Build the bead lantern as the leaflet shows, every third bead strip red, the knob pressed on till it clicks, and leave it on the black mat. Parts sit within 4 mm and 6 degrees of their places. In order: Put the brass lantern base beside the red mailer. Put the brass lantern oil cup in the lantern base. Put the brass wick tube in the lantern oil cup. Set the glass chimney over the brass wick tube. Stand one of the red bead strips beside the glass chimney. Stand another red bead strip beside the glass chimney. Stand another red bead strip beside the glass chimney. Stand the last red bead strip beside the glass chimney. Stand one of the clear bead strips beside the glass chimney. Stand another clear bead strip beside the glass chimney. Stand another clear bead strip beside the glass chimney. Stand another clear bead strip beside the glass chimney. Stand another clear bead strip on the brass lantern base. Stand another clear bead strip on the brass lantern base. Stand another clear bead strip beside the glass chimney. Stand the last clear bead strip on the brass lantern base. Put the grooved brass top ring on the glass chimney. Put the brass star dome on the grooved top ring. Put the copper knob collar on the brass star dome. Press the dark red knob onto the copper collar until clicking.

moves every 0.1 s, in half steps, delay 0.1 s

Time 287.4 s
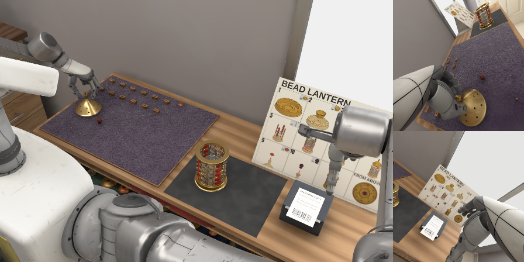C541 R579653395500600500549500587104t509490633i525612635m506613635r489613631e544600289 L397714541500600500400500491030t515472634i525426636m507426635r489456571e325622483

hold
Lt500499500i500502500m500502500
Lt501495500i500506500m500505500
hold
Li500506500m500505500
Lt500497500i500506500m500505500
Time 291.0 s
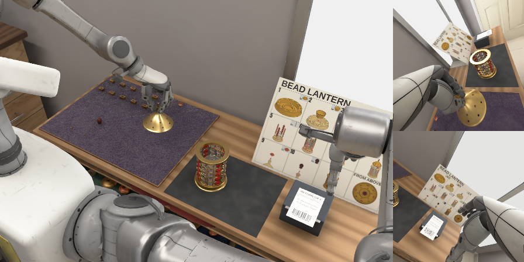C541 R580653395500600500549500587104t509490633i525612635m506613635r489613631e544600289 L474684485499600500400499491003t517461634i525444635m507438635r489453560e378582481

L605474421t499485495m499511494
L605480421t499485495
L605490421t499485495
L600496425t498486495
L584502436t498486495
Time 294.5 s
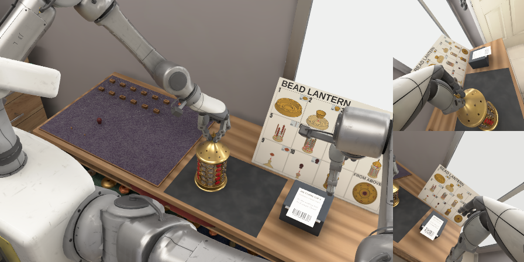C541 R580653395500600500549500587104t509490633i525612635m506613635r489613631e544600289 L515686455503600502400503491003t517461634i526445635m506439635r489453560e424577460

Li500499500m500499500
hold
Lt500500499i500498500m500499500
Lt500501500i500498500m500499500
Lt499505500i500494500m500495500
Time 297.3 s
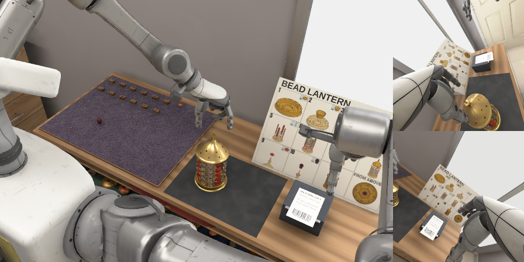C541 R580653395500600500549500587104t509490633i525612635m506613635r489613631e545600289 L515674455503600502400503491055t511497636i521400637m506451601r489457571e419570456

hold
Lm500500494
hold
L494494508t501496500i500508501
L490486527500496500500t501492501i499512501
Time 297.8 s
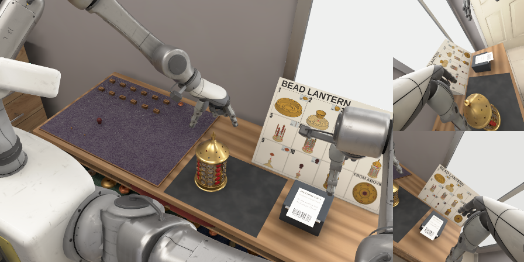C541 R580653395500600500549500587104t509490633i525612635m506613635r489613631e545600289 L515674455503600502400503491073t509510633i517388634m506453581r489457571e419570456

L481496552500488500500t502490501i500513501
L473520578500482500500t502490500i500511499
L469544597500480500500t502490500i500510496
L465556606500478500500t502490496i500510492
L466558608500478500500t503490493i500510490
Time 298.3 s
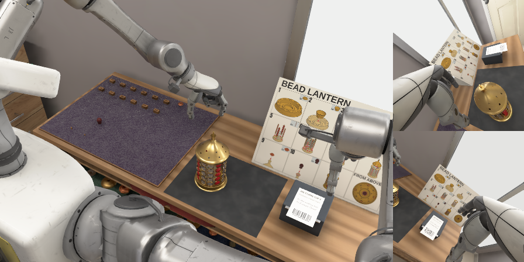C541 R580653395500600500549500587104t509490633i525612635m506613635r489613631e545600289 L510678473502600502402503478048t511495634i516409633m506453580r489457571e415573462

L464556607500478500500t502490490i500510492
L464554607500478500500t502490492i500509496
L464556607500478500500t502490495i500504499
L466556608501478502500t502492498i501504500
L466558608501476502500t499502503i500503499m500500499
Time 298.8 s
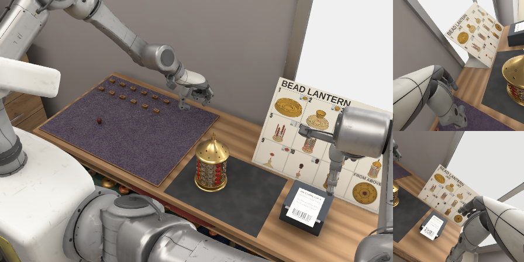C541 R580653395500600500549500587104t509490633i525612635m506613635r489613631e544600289 L501693501501600501408501460024t515478622i517422623m506453580r489457571e412586474

L466556608500476500500t499507502i500501500m501500500
L465556606502478499500t500503499i500501500
L464556609502478499500t501498497
L465556606502478499500t501496498
L467554604500478500500t501495499m499500500
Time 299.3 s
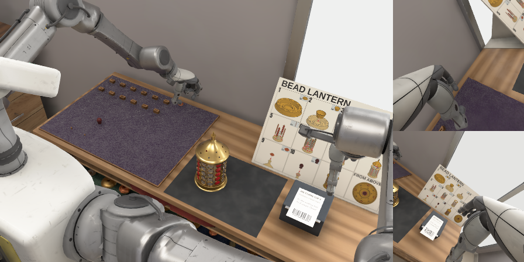C541 R580653395500600500549500587104t509490633i525612635m506613635r489613631e544600289 L493708529500600500418500442025t515480622i517424623m507453580r489457571e410602483

L469552597500478500500t500498500i500502500
L473544583502482499500t500494499i501507498m500500498r500500498
L478532562502486499500t500498500i500499500m501500500r499500500
L484520541502490499500m500500501r500500501
L490512527502494499500i499496501r500500501
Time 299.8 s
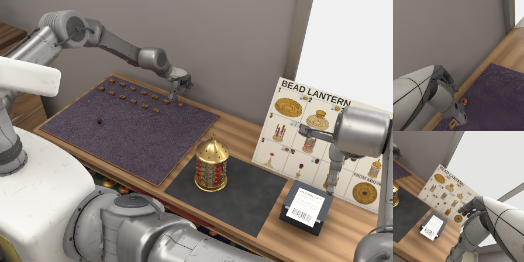C541 R580653395500600500549500587104t509490633i525612635m506613635r489613631e544600289 L486720550500600499428499430018t516474622i518427623m507453579r489457571e409620489

L493506517
L496502508
hold
hold
hold
hold
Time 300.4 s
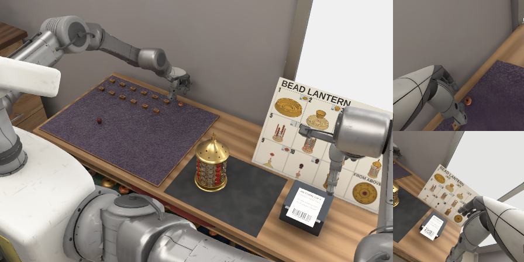C541 R580653395500600500549500587104t509490633i525612635m506613635r489613631e544600289 L486722554500600500429500429020t516475622i517424623m507453581r489457571e409625490

L500518494
L501536489
L499544490
L499536496500498500500
L497522497
hold
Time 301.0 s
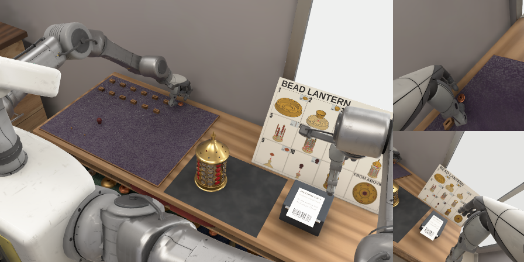C541 R580653395500600500549500587104t509490633i525612635m506613635r489613631e544600289 L486729552500600500430500429020t516475622i517424623m507453581r489457571e410630490

hold
hold
Lt500499500i500501500
Lt501495500i501505500
hold
Lt501496500i501505500
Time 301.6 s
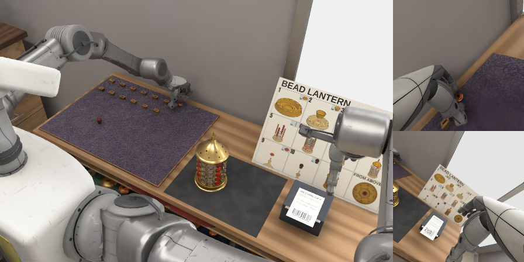C541 R580653395500600500549500587104t509490633i525612635m506613635r489613631e544600289 L486731552500600500430500429018t516473622i517426623m507453581r489457571e410631490

Lt501496500i500505500
Lt501496500
Lt500496500i500505500
Lt501496500i501505500
Lt501496500i501505500
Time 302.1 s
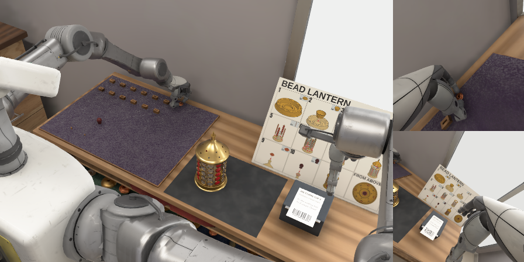C541 R580653395500600500549500587104t509490633i525612635m506613635r489613631e544600289 L486730552500600500430500429008t517467622i518432624m507453580r489457571e410631490

Lt500499500i500501499
Lt500497499i500503498m500500498r500500499
Lt500496499i500504498m500500496r500500497
Lr500500497
L497494499t500496499m500500497r500500497
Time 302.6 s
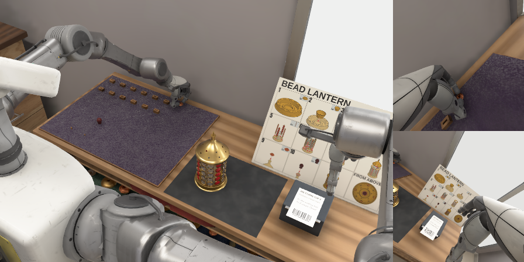C541 R580653395500600500549500587104t509490633i525612635m506613635r489613631e544600289 L486730552500600500430500429005t517465622i519435623m507453578r489457569e410631490

L497486499t500495499i500504499m500500497r500500497
L497478499i501504499m500500497r500500497
L498468494500502500500t500494498i501506498m500500497r500500497
L506456466500508500500t500494498m500500497r500499497
L517442436500514500500
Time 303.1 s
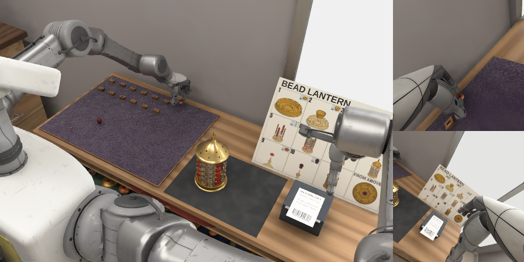C541 R580653395500600500549500587104t509490633i525612635m506613635r489613631e544600289 L486726551500600500429500429004t517464622i519436624m507453573r489457565e410628490

L524434408500518500500m500500497r500499497
L530432393500522500500
L533430388498524501500m500499497r500499498
L531430389498524501500
L530430387498524501500
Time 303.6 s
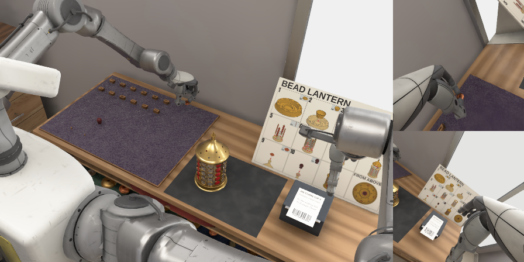C541 R580653394500600500549500587104t509490633i525612635m506613635r489613631e544600289 L494709527500600501418501443004t517464622i519436624m507452569r489455561e411606485

L530432387498524501500m500499499r500499499
L532432386498524501500
L532432386498524501500
L532430386497524499500
L533430388498524501500
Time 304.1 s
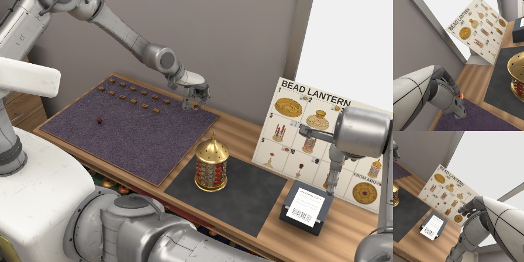C541 R580653395500600500549500587104t509490633i525612635m506613635r489613631e544600289 L502692498500600501408501461005t517464622i519436624m507451568r489454560e413587475

L531430389498524501500
L530432387498524501500
L530432387498524501500
L530438393498522501500
L525454410497518499500
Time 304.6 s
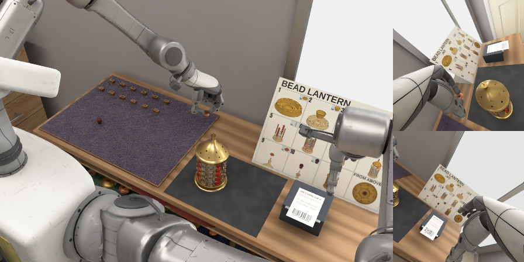C541 R580653395500600500549500587104t509490633i525612635m506613635r489613631e544600289 L511675470500600501402500481005t517464622i519436624m507451568r489454560e416574462

L519476429497516499500
L510500454498510501500
L506514475498506501500
L502518487
L498514494
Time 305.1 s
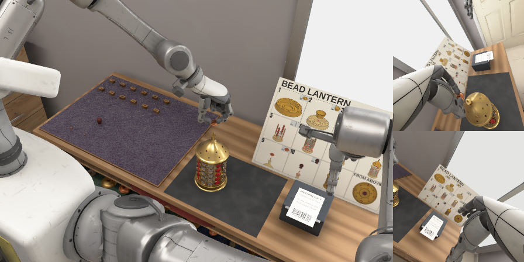C541 R580653395500600500549500587104t509490633i525612635m506613635r489613631e545600289 L515673456500600500400500491005t517464622i519436624m507451568r489454560e419571457

L495508497
L496502499
hold
hold
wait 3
L497502499495500497500
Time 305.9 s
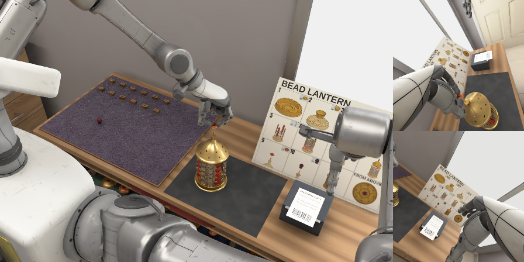C541 R580653395500600500549500587104t509490633i525612635m506613635r489613631e544600289 L515675456500600500400500491005t517464622i519436624m507451568r489454560e420572458

L498506501488500496500
L497510503484500495500
L497512505484500495500
L497512503484500497500
L496510501484500497500
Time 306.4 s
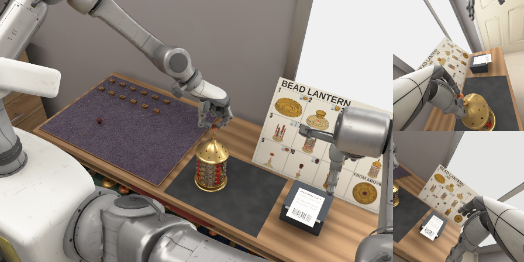C541 R580653395500600500549500587104t509490633i525612635m506613635r489613631e545600289 L515677456503599490400502491005t517464622i519436624m507451568r489454560e416578466

L496514501488500496500
L497520499493500498500
L497526499497500499500
L497524499
L497516499
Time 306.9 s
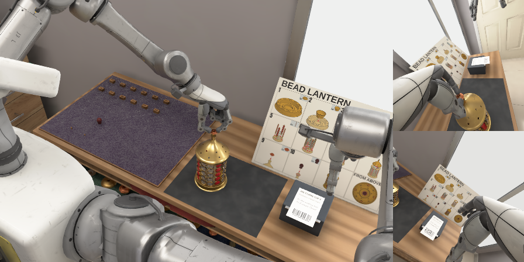C541 R580653395500600500549500587104t509490633i525612635m506613635r489613631e544600289 L515682456504598482400502490004t517464622i519436624m507451568r489454560e415586473

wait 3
Lt501495499i501504499
Lt500498500i500501500
Lt500501500i500499500
hold
Lt500502500i500499500
Li500498500
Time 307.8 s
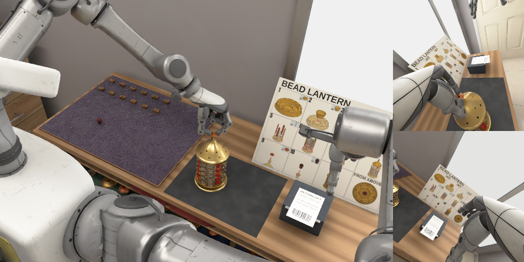C541 R580653395500600500549500587104t509490633i525612635m506613635r489613631e545600289 L515684456505598482401503490006t517465622i519435623m507451568r489454560e415588474

Lt499504500i499496500
Lt499508500i499491500m500501504r500501503
Li499492500m500502507r500502506
Lt499503500i499496500m500502508r500503507
L497494499m500500507r500502507
L497480499m500500505r500501505
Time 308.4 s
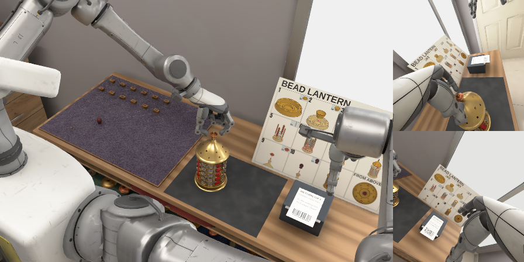C541 R580653395500600500549500587104t509490633i525612635m506613635r489613631e544600289 L515684456505598482401503490017t516473622i517426624m507453574r489456566e415588474

L497466499m500500504
L496456499m500500502
L496458499r500500501
L496472499
L497488499
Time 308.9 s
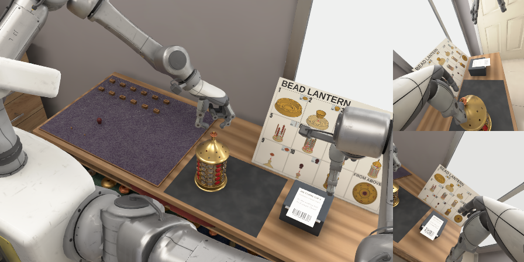C541 R580653394500600500549500587104t509490633i525612635m506613635r489613631e544600289 L515677456505598482401503490017t516472622i517426624m507453580r489457571e413583471

hold
hold
hold
Lt499503503i499495504
Lt497513510i498483511
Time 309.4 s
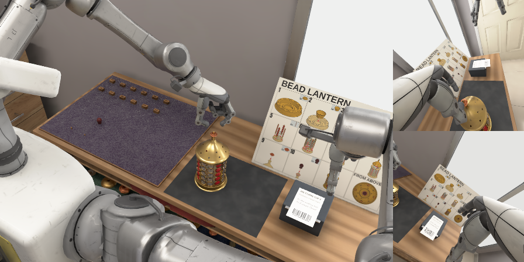C541 R580653395500600500549500587104t509490633i525612635m506613635r489613631e544600289 L515675456505598482400503490017t516472622i517426624m507453580r489457571e413582471

Lt495527512i499471511
Lt494531507i500469505
Lt496524501i501481500
Li501492499
Lt499505499
